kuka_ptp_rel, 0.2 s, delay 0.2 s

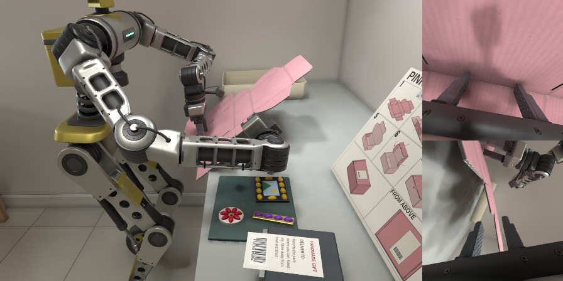R joints 43 39 -40 57 138 -91 134, 485 -189 888, -11 99 -9, -62 0 78, 34. L joints 62 19 -92 115 53 -92 96, 315 10 773, 13 0 -99, 0 -100 0, 80. Torso joints 366. Base. Camera 429 -977 1230, -8 89 -44, 100 6 -6

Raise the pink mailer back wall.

R: PTP_REL {A1 1.56, A2 -2.49, A3 -1.80, A4 1.10, A5 -2.63, A6 1.00, A7 1.92}
R: GRIP(23.2)
L: GRIP(80.1)
